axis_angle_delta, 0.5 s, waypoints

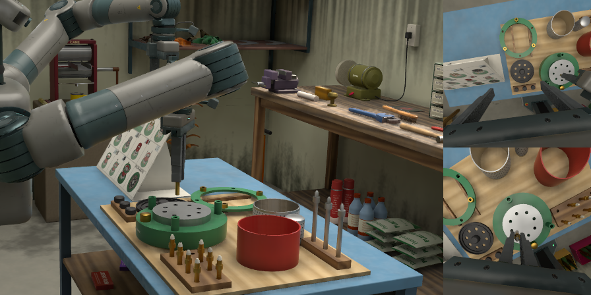R 511 30 165, 0 -1 -100, -60 -80 1, 15. L 546 262 325, 0 0 -100, 0 -100 0, 128. Base. Camera -115 -1632 646, 40 89 -22, 92 -40 4

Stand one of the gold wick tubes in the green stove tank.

right position: 0.3 2.1 -2.8; rotation: 0.74 -0.67 0.02 0.8; gripper: 0.8
left position: 0.0 -0.1 0.0
base: 0.1 0.0 0.0
